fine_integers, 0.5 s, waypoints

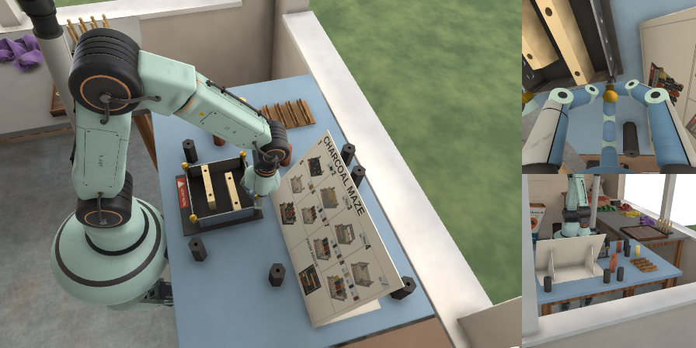R 336 -22 112, -12 3 -99, 71 -69 -11, 14, tips 0 -14 146, 14 8 145, -13 8 145. Base. Camera 225 -464 932, 14 53 -84, 97 -24 1
33583,-2178,11156,-28177,-12001,1503,1402,0,-1393,14562,1402,802,14550,-1266,794,14530,0,0,0

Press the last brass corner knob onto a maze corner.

33677,-2327,10154,-28366,-11989,1285,28,0,-519,14145,176,173,13906,-198,245,13938,-2,-13,0
